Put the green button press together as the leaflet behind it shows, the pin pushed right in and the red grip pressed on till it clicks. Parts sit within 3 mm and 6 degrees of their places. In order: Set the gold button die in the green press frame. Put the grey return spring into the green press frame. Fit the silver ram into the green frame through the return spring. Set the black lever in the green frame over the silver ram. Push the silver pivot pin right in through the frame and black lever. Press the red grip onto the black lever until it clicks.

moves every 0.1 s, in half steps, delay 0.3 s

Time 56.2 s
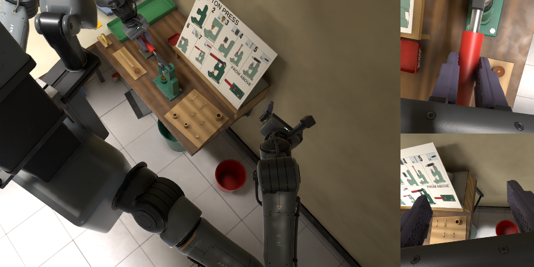C569 R565706343532559574580526445094e549699227 L452779455534593488425519437024e369683426

L517502480
L524502473
L530504468
L531504469
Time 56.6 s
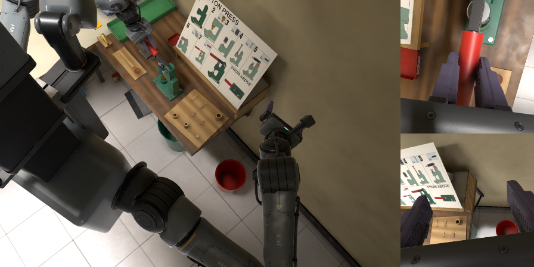C569 R565706344531559574580526446094e549699228 L455779452533594489426519436024e371684426

hold
hold
L520504480
L513502490
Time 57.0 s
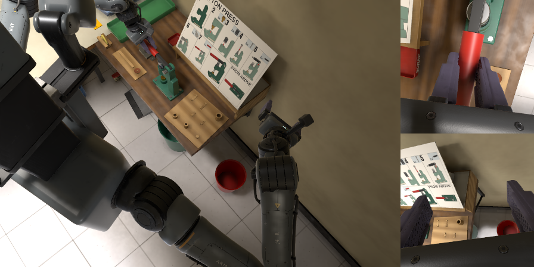C569 R564707344531559574580526446094e549699228 L455779451532594490426519436024e371684426

L503502500
L496500507
L494500508
hold
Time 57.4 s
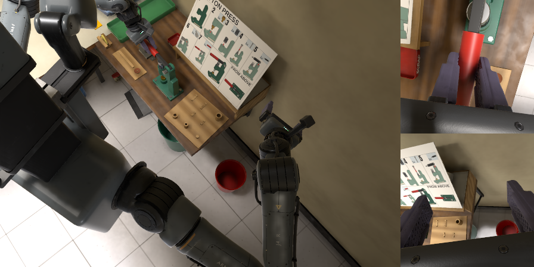C569 R565706343532559574580526445094e549699227 L455779452533594489425519437024e371684426

hold
hold
hold
L497500500
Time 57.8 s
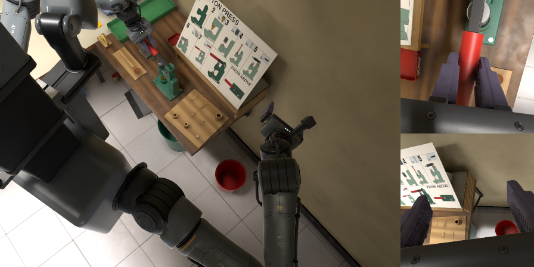C569 R566706343532559574580526445094e549699227 L455779452534593488425519437024e371684426

L500500497499500499522
L501500496499500499500
hold
hold
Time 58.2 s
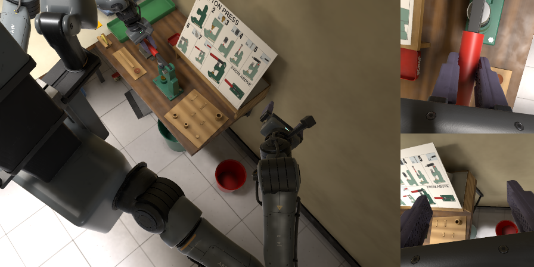C569 R565706343532559574580526445094e549699227 L455779452534593488425519437024e370684426

hold
hold
L499496501
L499480501
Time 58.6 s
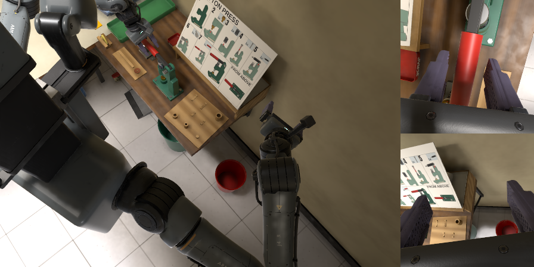C569 R565706343532559574580526445094e549699227 L455779451534593488425519437046e370684426

L497460500500500500540
L497446494499500501540
L497440483496500501540
L503448466492500500540
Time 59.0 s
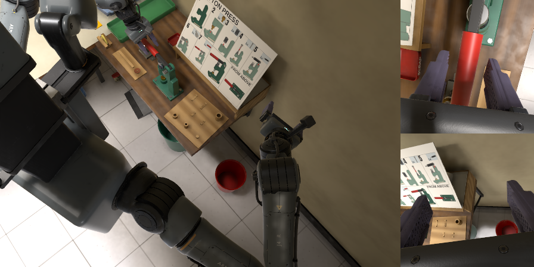C569 R565706343532559574580526445094e549699227 L455776451535593488425519437046e370683426

L508462448486500500527
L515468424480498500500
L518468407476498501500
L518470407477500503500
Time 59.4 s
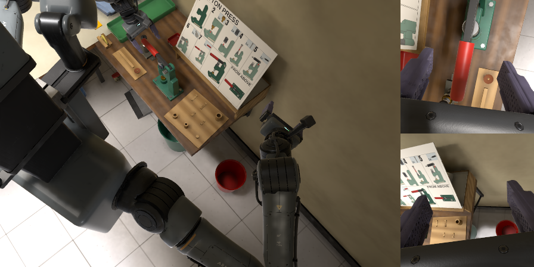C569 R565706343532559574580526445094e549699227 L455764446534592483425516436086e367677425

L516474420480500500500
L513482439483500500500
L506488460490500501500
L504492482494500500500e500496500
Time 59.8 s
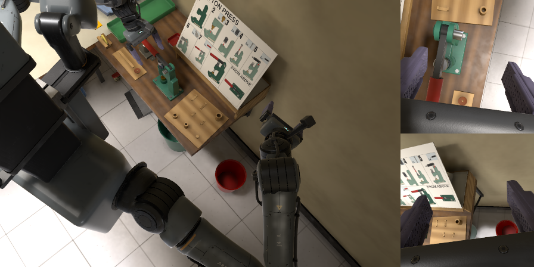C569 R565706343532559574580526445094e549699227 L459756425534588467426504433094e365677425

L501498496e500496500
Le500496500
hold
hold
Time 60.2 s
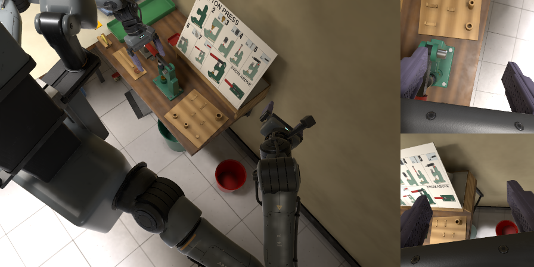C569 R565706343532559574580526445094e549699227 L460755419534586463426500433094e365677425

hold
hold
hold
hold
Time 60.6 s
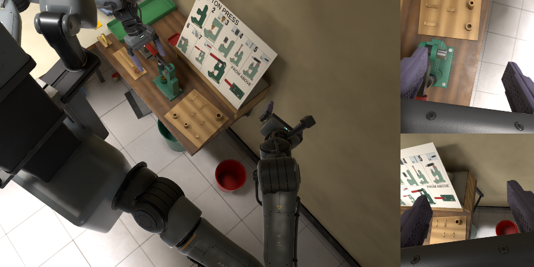C569 R565706343532559574580526445094e549699227 L460755419534586463426500433094e365676425

hold
hold
hold
hold
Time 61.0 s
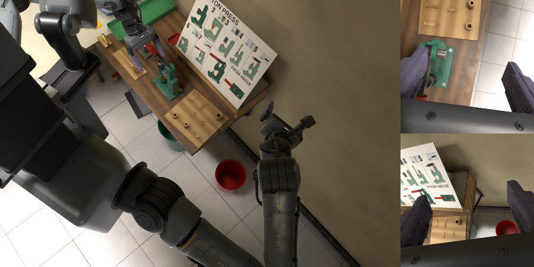C569 R565706343532559574580526445094e549699227 L460755419534586463426500433094e365676425

hold
hold
hold
hold
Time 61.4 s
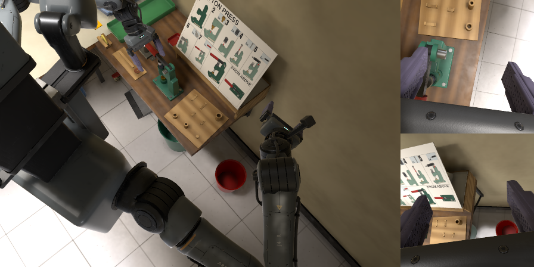C569 R565706343532559574580526445094e549699227 L460755419534586463426500433094e365676425

done
